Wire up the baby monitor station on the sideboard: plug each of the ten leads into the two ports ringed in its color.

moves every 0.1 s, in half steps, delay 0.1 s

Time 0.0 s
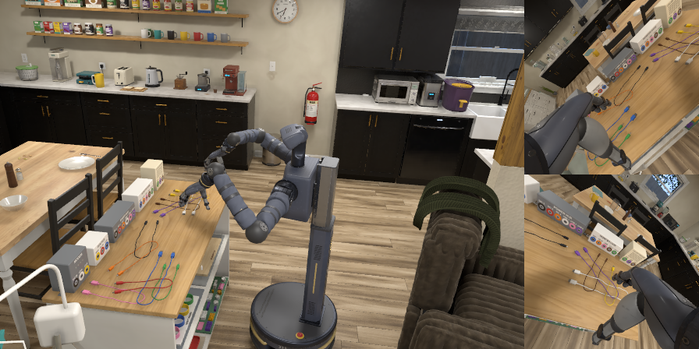C525 R444736770500600500406500533096t515488623i521606624m504606625r487607622l472604602e505705832 L431727652500600500594500467096t515512623i521394624m504394625r487393622l472396602e499728601

hold
Rm500498500
Ri498500500m500481499r500489501l500498501
Ri496500500m500456485r500458494l502476507
Ri495500500m502444462r502436467l506446496
Rm502458456r503448447l507438468
Ri498500500m502481468r502475456l504462454
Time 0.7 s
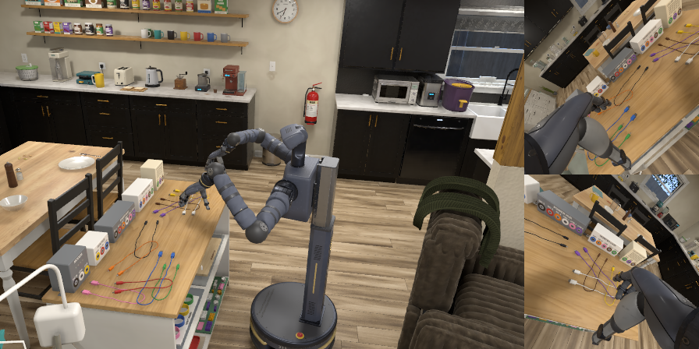C525 R444736770500600500406500533076t515488623i517605624m505553600r488551604l476564606e505705832 L431727652500600500594500467096t515512623i521394624m504394625r487393622l472396602e499728601

Rl502488462
Rm500499494l500500484
Rt500501500i500499500m500500495r500501495l501500494
R500496500t500509501i499491501
R500492500t500513501i500488501
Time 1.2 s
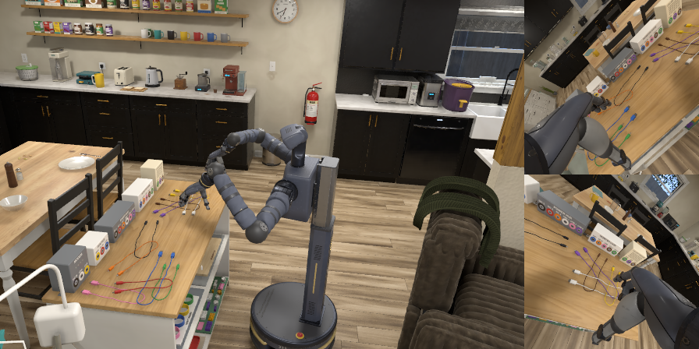C525 R444736770500600500406500533070t515489623i516604624m506543575r490539568l479539560e505705832 L431727652500600500594500467096t515512623i521394624m504394625r487393622l472396602e499728601

R500492500t500514500i500485496
Rt500512494i500486490
Rt500513486i501486483
Rt501511484i501489487
Rt501510488i501490493
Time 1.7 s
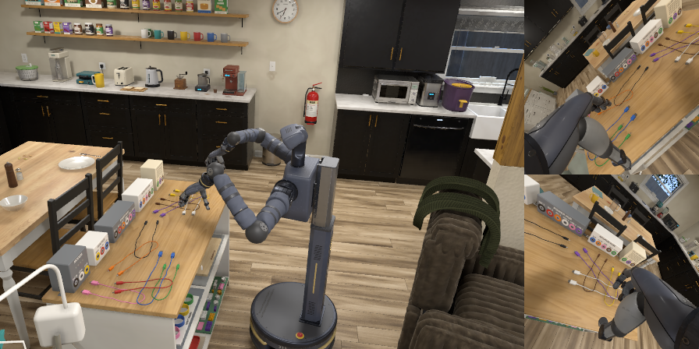C525 R443735770500600500406500533035t516511615i516579612m506543574r490540566l479539559e505704832 L431727652500600500594500467096t515512623i521394624m504394625r487393622l472396602e499729601

Rt501512494i501490498
Ri501488500
Rt501511499i501495500
R501498502i501495500 L501496502
R501490502e500490500 L501488502e500490500
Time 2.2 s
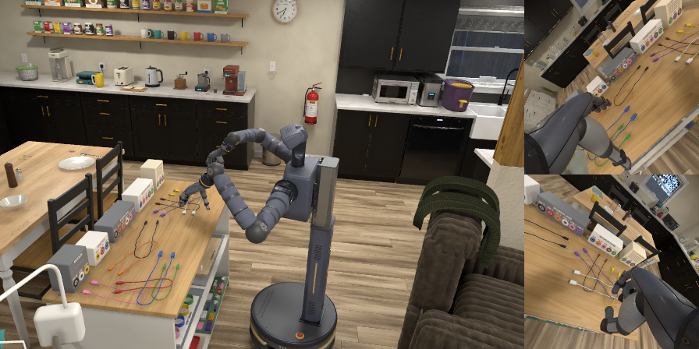C525 R443735770500600500406500533013t517526607i517566608m506543574r490540566l479539559e505704832 L431727652500600500594500467096t515512623i521394624m504394625r487393622l472396602e499729601

R500476500t500500499i500497499e500476500 L500478500e500478500
R502464499t500507496i502487494m500500498r500501498l500501499e500464500 L502466499e500468500
R502456499t500501500i500499500m500500501r500501500l500500501e500458500 L502456499e500456500
R500446500t501509497i502491496m500500499r500500498l500500499e502452499 L500446500e502444499
R500450500t500498502i499506503m500500501r500500501l500500501e502456499 L500450500e502448499
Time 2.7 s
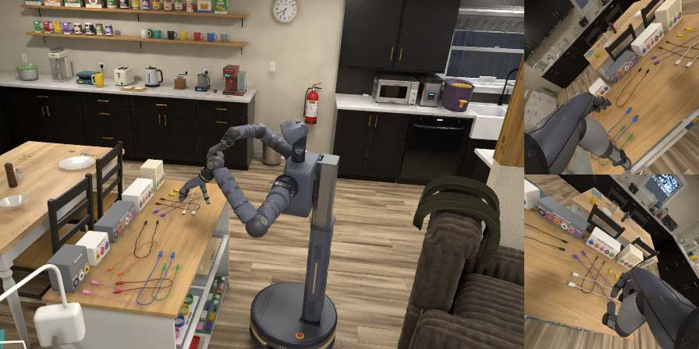C525 R444726770500600500406500533003t517533605i519558606m506543573r490540566l479539559e505698832 L431718652500600500594500467096t515512623i521394624m504394625r487393622l472396602e500721601

R501460502i499505502e500462500 L501460502e500460500
R501462502r500500501e498462501 L501462502e500464500
R500458500e500456500 L500456500e500458500
R500456500e500456500 L500456500e500454500
R500458500e500458500 L500460500e500460500
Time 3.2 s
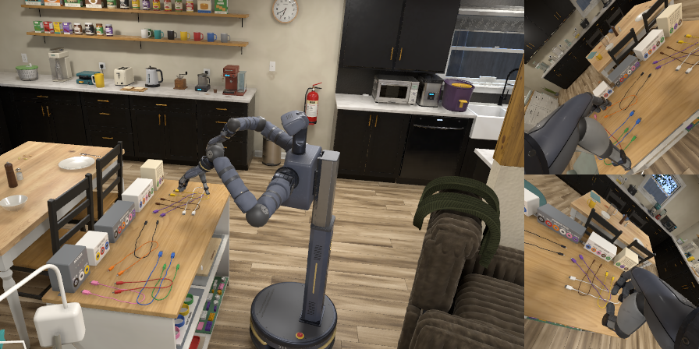C525 R443715770500600500406500533007t517531606i518563608m506543574r490540566l478539560e505686831 L431706652500600500594500467096t515512623i521394624m504394625r487393622l472396602e500709601

R500460500e500458500 L500460500e500462500
R500460500e500458500 L500460500e500460500
R502460499e500460500 L500460500e500460500
R503458501e500460500 L501458502e500458500
R501458502e500460500 L501458502e500458500
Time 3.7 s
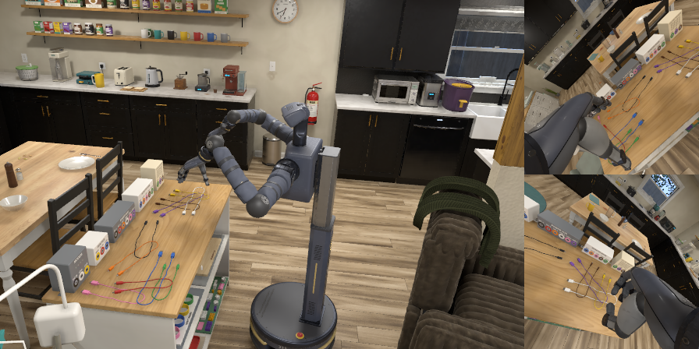C525 R444704770500600500406500533007t517531606i518563608m506543574r490540566l478539560e505675831 L431696652500600500594500467096t515512623i521394624m504394625r487393622l472396602e500698601

R501460502e500460500 L500458500e500460500
R500460500e500460500 L500460500e500462500
R500464500e500460500 L500464500e500466500
R500474500e499468503 L500476500e498478501
R500488500e499482503 L500488500
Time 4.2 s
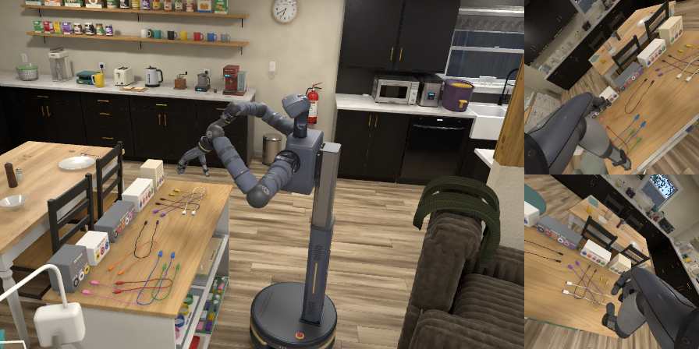C525 R444693770500600500406500533007t517531606i518563608m506543574r490540566l478539560e505664831 L431685652500600500594500467096t515512623i521394624m504394625r487393622l472396602e500687601

hold
hold
L500498500
hold
hold
B500500502
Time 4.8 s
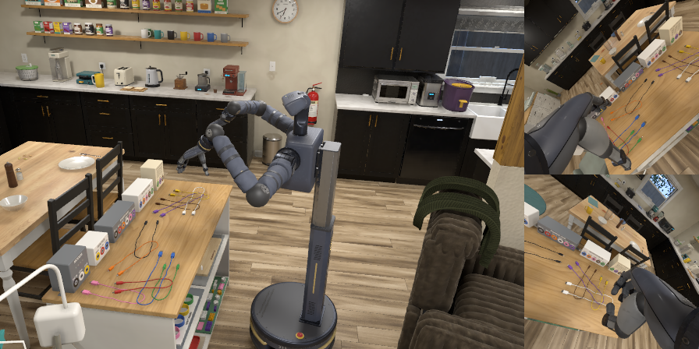C525 R443693770500600500406500533007t517531606i518563608m506543574r490540566l478539560e505662832 L431685652500600500594500467096t515512623i521394624m504394625r487393622l472396602e499686601

B501500507
B503500514
B504500520
L499500498 B505500526
L501500497 B506500533
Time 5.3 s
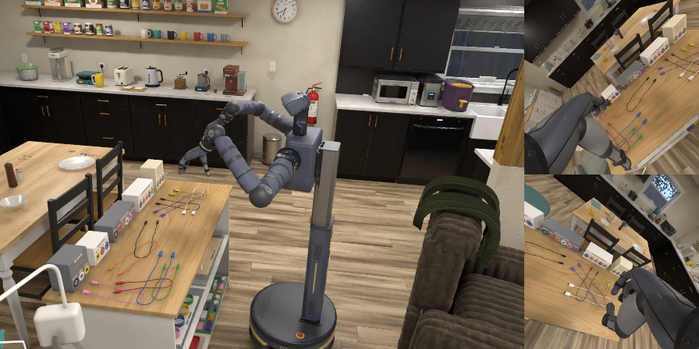C525 R441693766500600500404500530007t517531606i518563608m506543574r490540566l478539560e501662830 L433684648500600500596500470096t515512623i521394624m504394625r487393622l472396602e503686599

B507500539
R501498497 B508500544
B509500549
R499500498 B510501555
L502500499 B510501560
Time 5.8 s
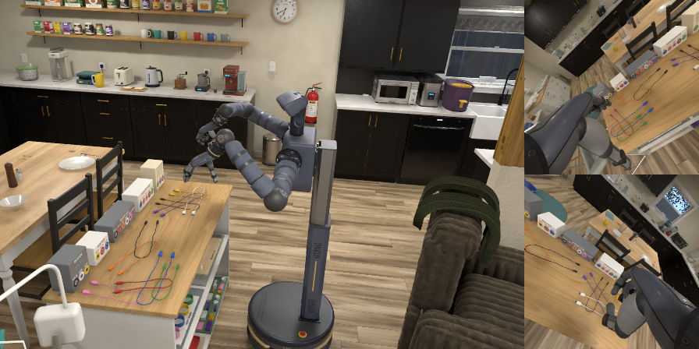C525 R433693748500600500401500515007t517531606i518563608m506543574r490540566l478539560e482662820 L442684630500600500599500485096t515512623i521394624m504394625r487393622l472396602e518686592

B511501564
B512501567
L502498499 B514501572
B514501575
B514501578
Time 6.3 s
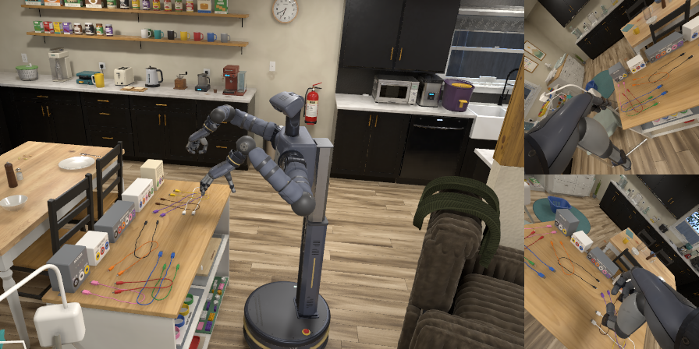C525 R425693717500600500400500491007t517531606i518563608m506543574r490540566l478539560e455662798 L463684604500600500600500509096t515512623i521394624m504394625r487393622l472396602e545687586

B515501581
R503498498 B515501583
B515501585
B515501586
B516502587
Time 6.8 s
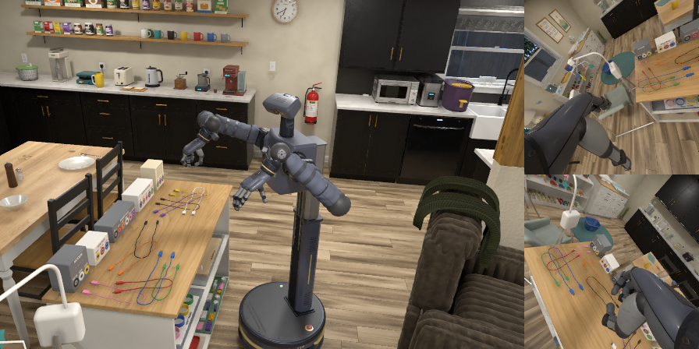C525 R426693677500600500408500462007t517531606i518563608m506543574r490540566l478539560e431662763 L496684580500600500592500538096t515512623i521394624m504394625r487393622l472396602e580687588

B516502587
B516502586
B516502585
B515502584
B515502583
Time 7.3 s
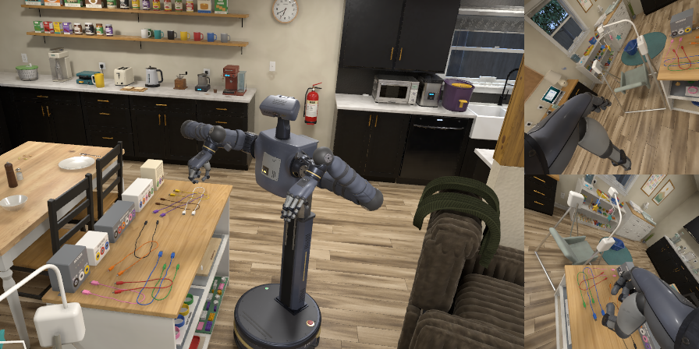C525 R440693636500600500425500434007t517531606i518563608m506543574r490540566l478539560e417662720 L537684567500600500575500566096t515512623i521394624m504394625r487393622l472396602e615687601

B515501580
B514501578
B513501575
B513501573
B513501568
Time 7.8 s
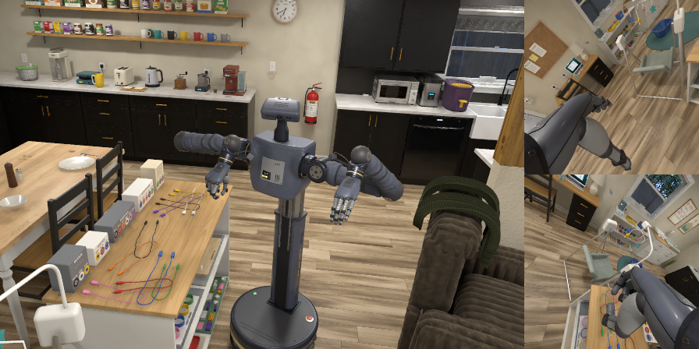C525 R464693604500600500447500415007t517531606i518563608m506543574r490540566l478539560e417662678 L577685567500600500553500585096t515512623i521394624m504394625r487393622l472396602e641687622

B512501564
R498500501 B510501559
B509501555
B509501550
B508501544
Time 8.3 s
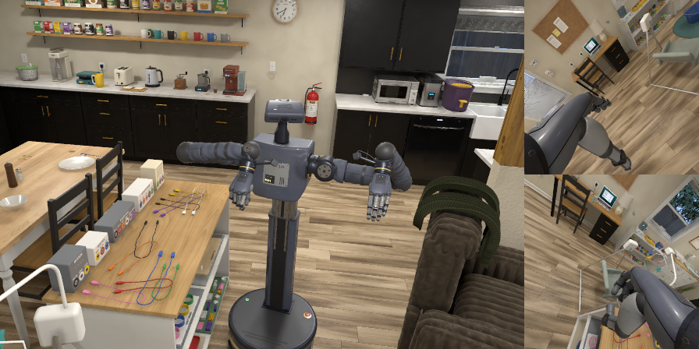C525 R489693586500600500468500405007t517531606i518563608m506543574r490540566l478539560e426662647 L607685575500600500532500595096t515512623i521394624m504394625r487393622l472396602e657687644

R498500501 L497500499 B507501538
B506501532
B505501526
B503501520
R497498502 B502501514
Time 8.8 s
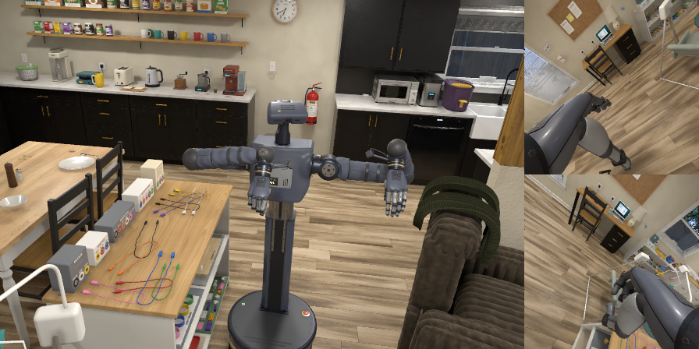C525 R505693577500600500481500402007t517531606i518563608m506543574r490540566l478539560e434662629 L623685583500600500519500598096t515512623i521394624m504394625r487393622l472396602e663686658

L497498499 B501501508
hold
R497500499 L497500499
hold
hold
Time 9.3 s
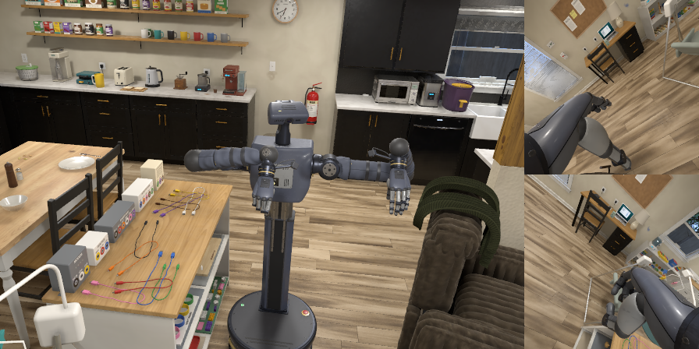C525 R507692576500600500484500401007t517531606i518563608m506543574r490540566l478539560e436662626 L626684585500600500516500599096t515512623i521394624m504394625r487393622l472396602e664686661

hold
B500500500
R503502501501500497500
R506506501503500493500
R511510502504500488500
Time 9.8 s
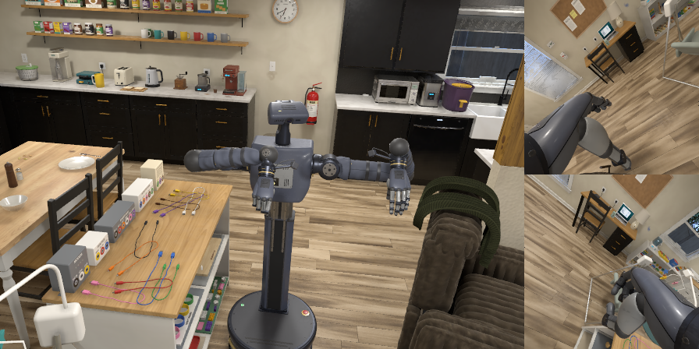C525 R508693576501600500484501401007t517531606i518563608m506543574r490540566l478539560e436662626 L626684585500600500516500599096t515512623i521394624m504394625r487393622l472396602e664686661

R517514501505498485500
R523516502507498481500
R528520503508500476500
R531520503511502469500
R535522506513502465500e490554492
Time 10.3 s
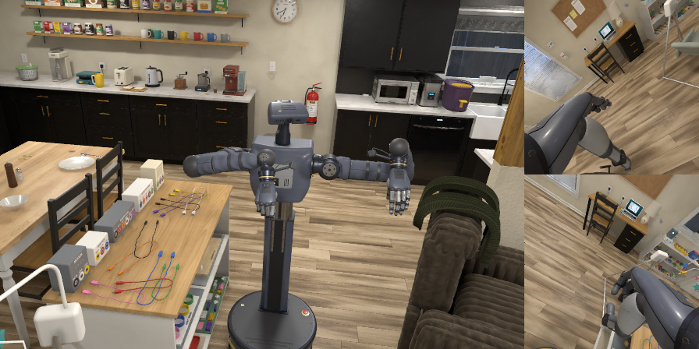C525 R514697577519598507485509402007t517531606i518563608m506543574r490540566l478539560e435667625 L626684585500600500516500599096t515512623i521394624m504394625r487393622l472396602e664686661

R537520505514502460500
R539520505516504456500
R539516505519506452500
R539512505521508448500
R537508505524510446500e487574506
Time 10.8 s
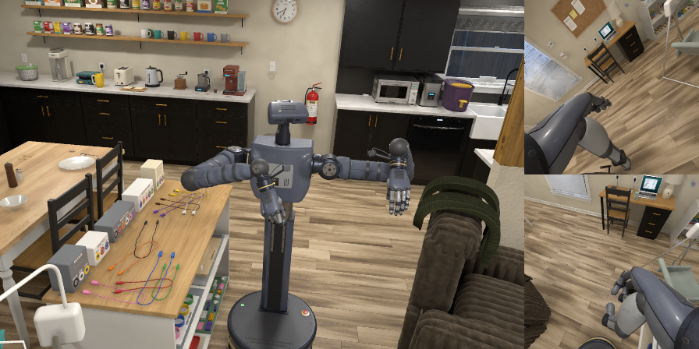C525 R526701579555581519489530405007t517531606i518563608m506543574r490540566l478539560e432682624 L626685585500600500516500599096t515512623i521394624m504394625r487393622l472396602e664686661

R531502503526512442500e489582509
R523496499530516440500e493590514
R514492493530518437500
R506492487534522435500
R492490481537524432500
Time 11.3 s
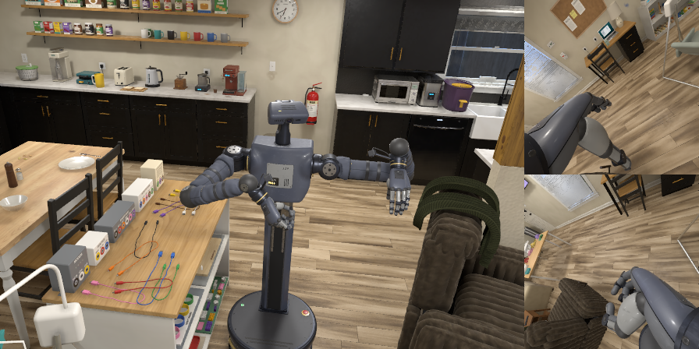C525 R534699579591534524501556417007t517531606i518563608m506543574r490540566l478539560e430703627 L626684585500600500516500599096t515512623i521394624m504394625r487393622l472396602e664686661

R476488475540526430500e492590542
R459492467542528429500e493592550
R443496461542532429500e494590557
R424504457542534429500e493584565
R406516456544536428500e494580574
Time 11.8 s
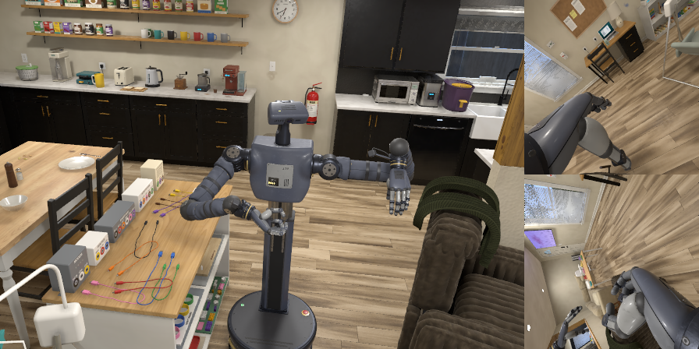C525 R525694569594467498526576440007t517531606i518563608m506543574r490540566l478539560e427726639 L626685585500600500516500599096t515512623i521394624m504394625r487393622l472396602e664686661

R389528456545538427500e495576580
R374544461544540428500e497570586
R360558466542542429500e497564590
R346570474542544429500e501554595
R313580482546548417500
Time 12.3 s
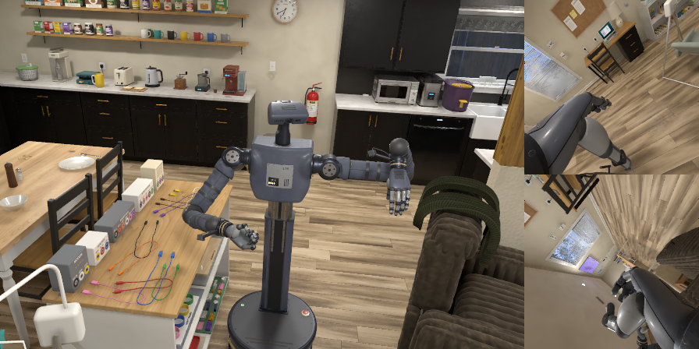C525 R490704556547429448557570456007t517531606i518563608m506543574r490540566l478539560e426745660 L626684585500600500516500599096t515512623i521394624m504394625r487393622l472396602e664686661

R269588495551554392500
R237602516549560374500
R226618547539566371500e492516604
R236626579526568373500e496510599
R264614596512566377500e496502582
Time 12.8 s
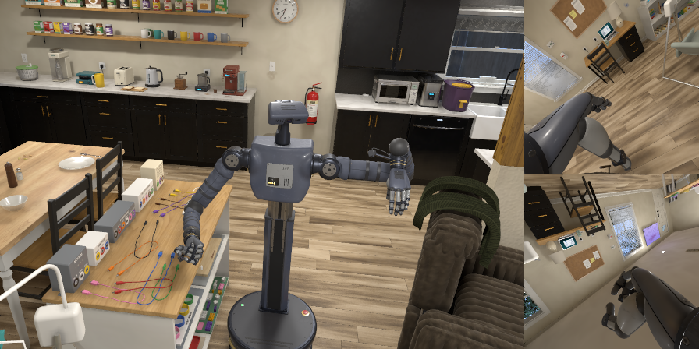C525 R421732560446464424577516438007t517531606i518563608m506543574r490540566l478539560e423753688 L626685585500600500516500599096t515512623i521394624m504394625r487393622l472396602e664686661

R295596604497564382500e494494564
R321588611487566389500e492488553
R343582618479566396500e491488549
R365570615473566405500e492488539
R389558607466564412500e491488530
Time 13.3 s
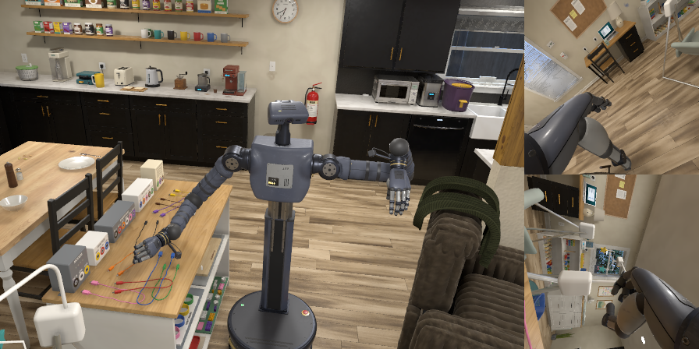C525 R370760591415541467513456411007t517531606i518563608m506543574r490540566l478539560e421751706 L626685585500600500516500599096t515512623i521394624m504394625r487393622l472396602e664686661

R409548598462564420500e491486523
R423542594460562428500e492488520
R436536588460562435500e493488519
R446532586460562440500e492488517
R456526582462560446500e492488517
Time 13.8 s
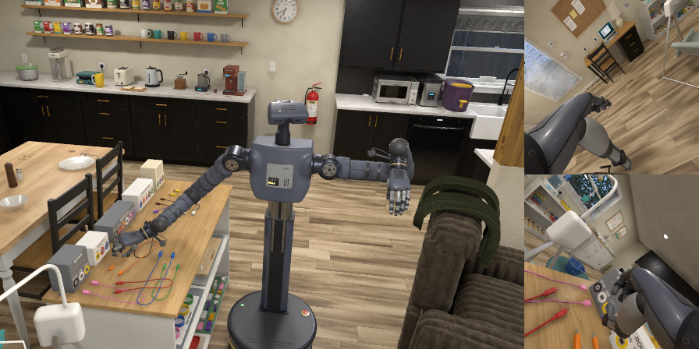C525 R349774617447583486434448446007t517531606i518563608m506543574r490540566l478539560e419747713 L626684585500600500516500599096t515512623i521394624m504394625r487393622l472396602e664686661

R465522574465556454500e493488514
R473520568468554459500e493488514
R479516562471552464500e493488512
R483514557475548469500e493490512
R485510550478542474500e495490511
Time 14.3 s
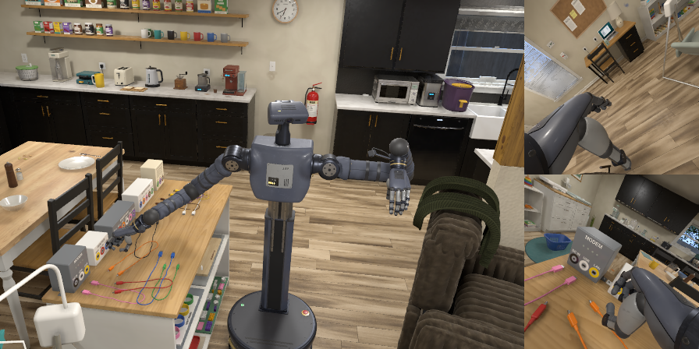C525 R342780636474594477404474502007t517531606i518563608m506543574r490540566l478539560e417744718 L626684585500600500516500599096t515512623i521394624m504394625r487393622l472396602e664686661

R491508544480538477500e494490509
R493504536482534481500e496490508
R494504530487528484500e494492506
R498504526491522487500e496494505
R499502520493518490500e498496504
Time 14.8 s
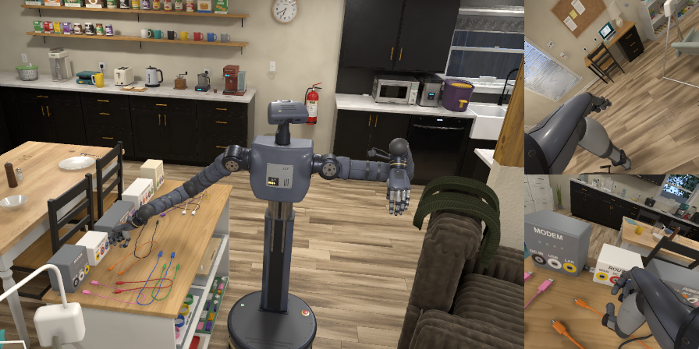C525 R340782646483594469406495534007t517531606i518563608m506543574r490540566l478539560e416742721 L626685585500600500516500599096t515512623i521394624m504394625r487393622l472396602e664686661

R499502513496514493500e498498501
R497502507498508497500e498498501
R499500503
hold
hold
hold
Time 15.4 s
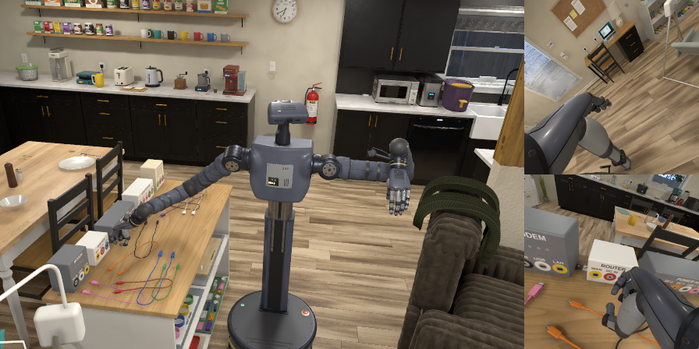C525 R340782648485593467409500542007t517531606i518563608m506543574r490540566l478539560e415741721 L626684585500600500516500599096t515512623i521394624m504394625r487393622l472396602e664686661

R497512492500498500500
R495526482
R493540471498498501500
R491552465498496501500
R490558463
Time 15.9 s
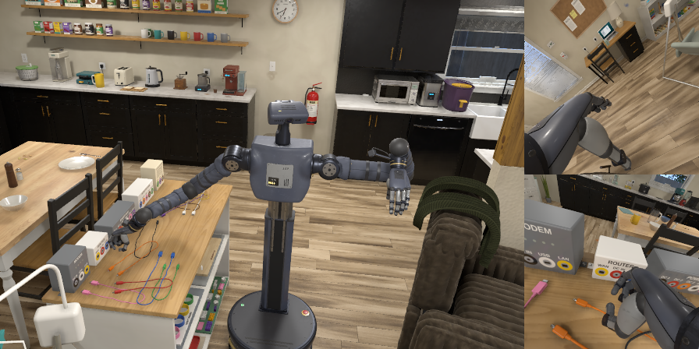C525 R338788644485593467409500541007t517531606i518563608m506543574r490540566l478539560e415742718 L626684585500600500516500599096t515512623i521394624m504394625r487393622l472396602e664686661

R491554465500496500500
R494546473
R495538482
R495530489
R496522493
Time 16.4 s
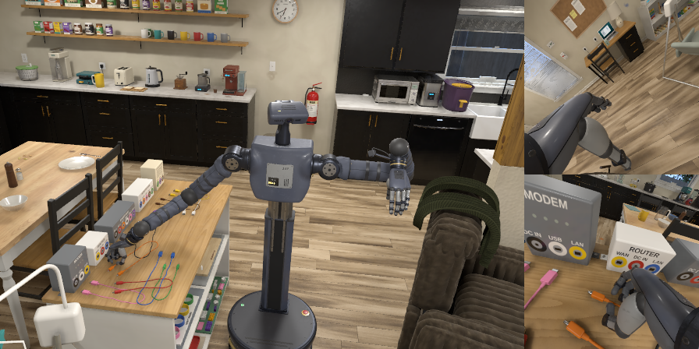C525 R337801637486593466408500539007t517531606i518563608m506543574r490540566l478539560e416746708 L626684585500600500516500599096t515512623i521394624m504394625r487393622l472396602e664686661

R498516494
R501510497e498498497
R500506500
hold
R500506500
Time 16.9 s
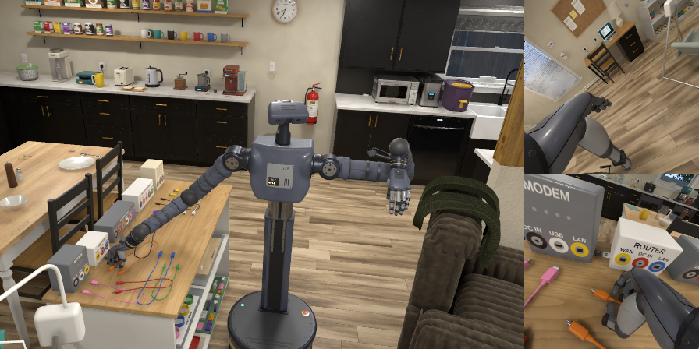C525 R336804636485593466408500539007t518531606i518563608m506543574r490540566l478539560e416746705 L626685585500600500516500599096t515512623i521394624m504394625r487393622l472396602e664686661

Rt500499501
Rt500504501i500496500
Ri500495500
hold
Rt500503500i501495500
Ri501495500
Ri501495500
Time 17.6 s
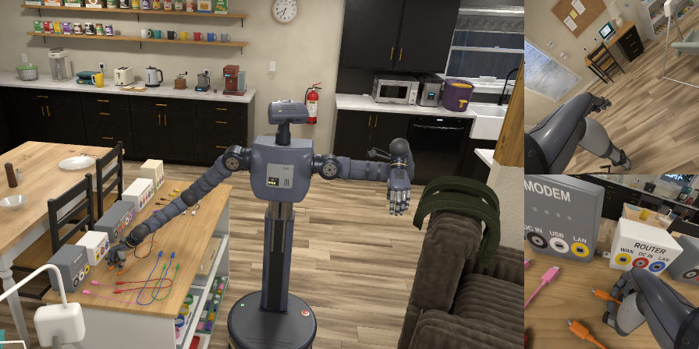C525 R336803635485593466408500539001t518535606i518558608m506543574r490540566l478539560e416746705 L626685585500600500516500599096t515512623i521394624m504394625r487393622l472396602e664686661

Rt499502500i500495500
Rt499498500i499500500
Rt499502499i500497499m500501499r500500498l500500499
Ri501497498m500500497r500500497l501500497
R501504502t500503499
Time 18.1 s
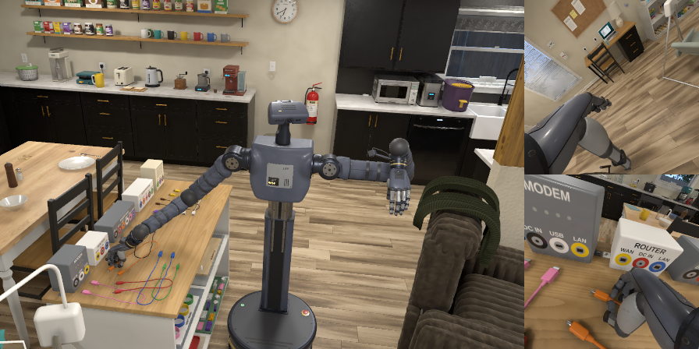C525 R336804635485593466408500539000t518536606i519554608m506543573r490540566l478539560e416746705 L626685585500600500516500599096t515512623i521394624m504394625r487393622l472396602e664686661

R501498502m500500497r500500497
R501490502m500500497r500500497l500500498
R500480500t500502499m500500497l500500498
R500474500i500498499m500501498r500501498l500501498
R500470500
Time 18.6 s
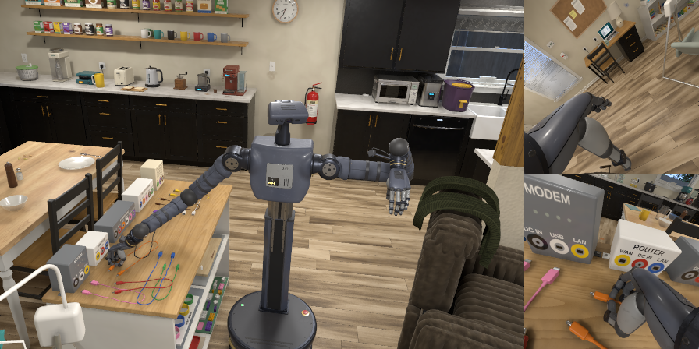C525 R336802636486593466408500539000t518536606i519554607m506543569r490540561l479539556e415746706 L626684585500600500516500599096t515512623i521394624m504394625r487393622l472396602e664686661

R500470500
R498474501
R500480500
R500488500
R500494500
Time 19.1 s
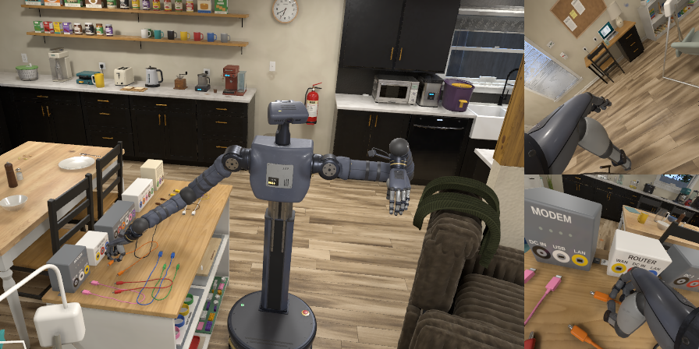C525 R336795636486593466408500539000t518536606i519554607m506544567r490541560l479540555e414745708 L626684585500600500516500599096t515512623i521394624m504394625r487393622l472396602e664686661

hold
hold
hold
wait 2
R506490506496506505500
R513476513491512511500
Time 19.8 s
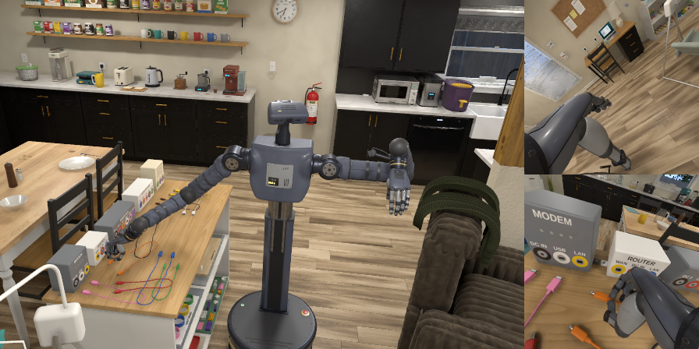C525 R336794636485593466408500539000t518536606i519554607m506544567r490541560l479540555e414744708 L626684585500600500516500599096t515512623i521394624m504394625r487393622l472396602e664686661

R525456524484522520500e529518536
R535436535479532526500e542526542
R543422543473540532500i500497499e555534540
R544412548469542537500r500501499e561536534
R542406549466540539500t500503499m500500499r500501498l500500499e563534526
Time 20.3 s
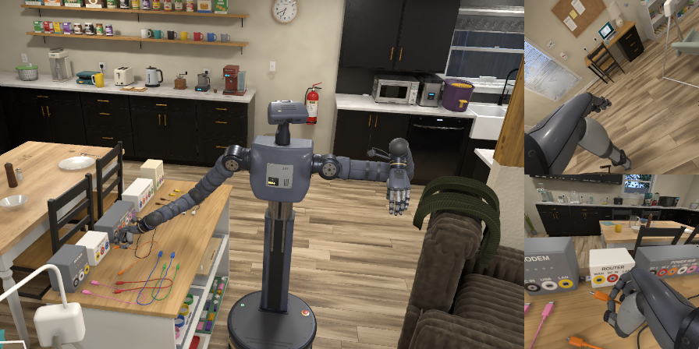C525 R343778644456579458423490563000t518536606i519554608m506544567r490541560l479540555e423750717 L626684585500600500516500599096t515512623i521394624m504394625r487393622l472396602e664686661

R541406547465538538500t500504499i501496498m500500498l500501498e559532516
R540404546467536536500t501505498i501495497m500500497r500501498e550528507
R536404541468532538500m500500497r500501498l500501498e543522500
R533402536469530540500i501495497e534518494
R529400533470528539500t500505498m500501498r499501498e523514487
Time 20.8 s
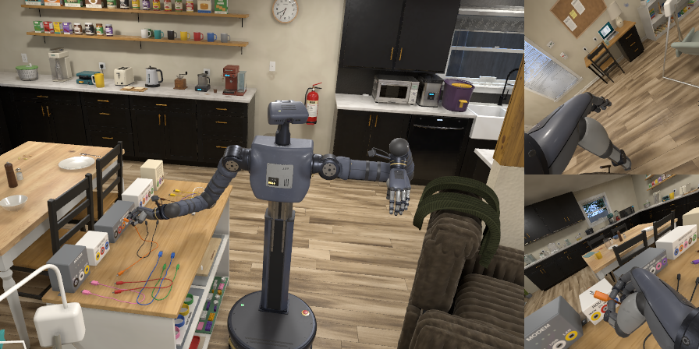C525 R352752656421545458450492586000t518537606i519553607m506544564r490542557l478542552e437758721 L626684585500600500516500599096t515512623i521394624m504394625r487393622l472396602e664686661

R526398528474524536500l500500499e510512482
R522398522477522537500e496508476
R517394518481522537500e483502471
R513390513484520534500e471496464
R507388507488516532500e459490460
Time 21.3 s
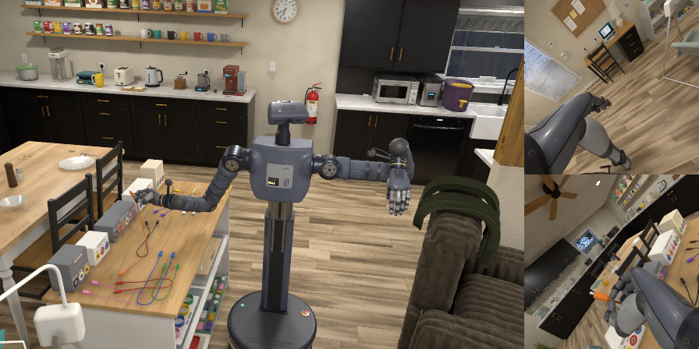C525 R358722663404507472471499596000t517537606i519553607m506545563r490543556l478542551e439760716 L626684585500600500516500599096t515512623i521394624m504394625r487393622l472396602e664686661

R505390504490516528500e451484458
R501386502492514524500e443474454
R499386498494512521500e452478438
R498386497498508518500e460480428
R498384497497506517500e451468434
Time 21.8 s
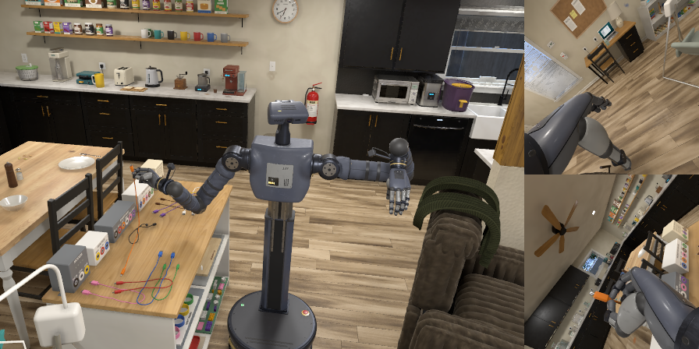C525 R358691664403483484484501599000t517537606i519553607m506545563r489543556l478542551e426755703 L626684585500600500516500599096t515512623i521394624m504394625r487393622l472396602e664686661

R498382497497504514500e439450447
R496382498498502511500e434440455
R497384499499498510500e437434460
R501382502501496509500e442428466
R504382502503496508500e445424471
